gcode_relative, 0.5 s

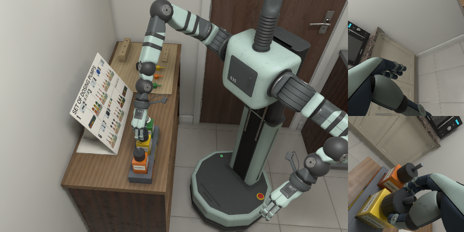R 533 -115 157, 0 0 -100, 75 66 0, 41, tips 12 12 105, 20 65 105, 5 65 105, -8 35 50. L 341 419 192, 1 1 -100, -100 5 -1, 81, tips 13 10 103, 18 -89 104, 3 -89 105, -11 -90 102. Base. Camera 849 584 1067, -38 -57 -73, -83 56 0

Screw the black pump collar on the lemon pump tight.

T1 G91 G1 X0.4 Y-0.1 Z-1.0 A-0.1 B0.0 C-57.3 S25.2
T1 M100 (thumb) -0.1 -0.5 -0.1
T1 M100 (ring) 0.0 -0.4 1.1
T2 G91 G1 X0.1 Y0.3 Z-0.2
